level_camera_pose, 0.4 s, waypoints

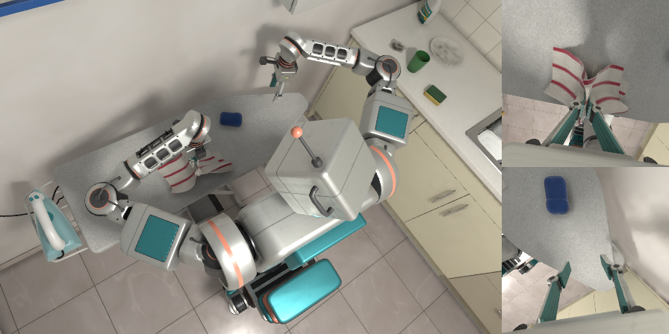R 291 1113 865, -1 100 0, -15 0 99, 68. L -22 1150 528, 0 100 0, 83 0 56, 4. Camera 2141, 15 90 41, 99 -17 0
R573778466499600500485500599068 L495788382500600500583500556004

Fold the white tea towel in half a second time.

R557781448491600497474501596039 L495788382500600500583500556005
